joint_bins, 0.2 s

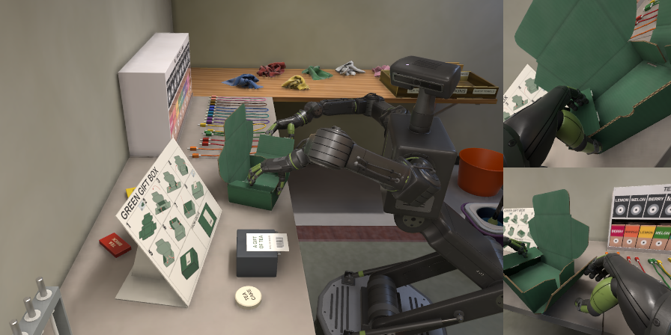R joints 54 77 -55 115 98 -27 27, 488 -215 90, 14 69 -71, 94 13 30, 50, tips 15 15 124, 21 79 125, 4 79 125, -12 80 121, -28 82 109. L joints 123 28 -124 125 47 -68 102, 487 84 69, 29 9 -95, -95 13 -28, 81, tips 12 4 124, 21 -90 125, 4 -94 125, -12 -88 120, -27 -89 109. Torso joints 239. Base. Camera 295 1264 804, 17 -86 -49, -98 -21 2

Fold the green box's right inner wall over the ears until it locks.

136 120 126 126 134 129 100 133 128 128 128 128 128 128 128 128 128 128 128 128 128 128 128 129 128 128 128 129 128 127 171 128 128 128 128 129 128 128 128 128 128 128 128 128 128 128 127 128 128 128
